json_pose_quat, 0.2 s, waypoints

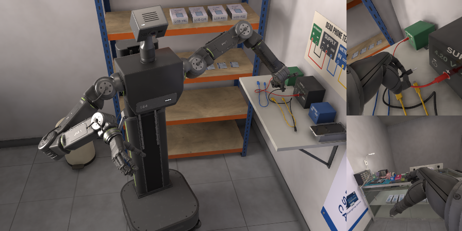R 518 -205 296, 60 61 -52, 80 -52 30, 81, tips 13 -10 103, 18 89 104, 3 90 105, -11 90 102, -24 88 86. L 89 752 51, 13 30 -94, 95 -31 3, 1, tips 15 -29 90, 16 -46 92, 6 -38 53, -9 -35 47, -18 -35 43. Base. Camera 1234 -362 1026, -74 29 -60, 39 92 -4
{"right": {"position": [0.518, -0.205, 0.296], "rotation": [0.105, -0.731, -0.477, -0.477], "gripper": 0.081, "thumb": [0.013, -0.010, 0.103], "index": [0.018, 0.089, 0.104], "middle": [0.003, 0.090, 0.105], "ring": [-0.011, 0.090, 0.102], "little": [-0.024, 0.088, 0.086]}, "left": {"position": [0.089, 0.752, 0.051], "rotation": [0.086, -0.795, -0.583, -0.144], "gripper": 0.001, "thumb": [0.015, -0.029, 0.090], "index": [0.016, -0.046, 0.092], "middle": [0.006, -0.038, 0.053], "ring": [-0.009, -0.035, 0.047], "little": [-0.018, -0.035, 0.043]}, "base": [0.000, 0.000, 0.000]}

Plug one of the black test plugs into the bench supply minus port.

{"right": {"position": [0.517, -0.205, 0.296]}, "left": {"position": [0.092, 0.761, 0.037], "rotation": [0.031, -0.794, -0.579, -0.180], "gripper": 0.000, "thumb": [0.016, -0.039, 0.085], "index": [0.018, -0.037, 0.086], "ring": [-0.009, -0.036, 0.047], "little": [-0.018, -0.034, 0.044]}}
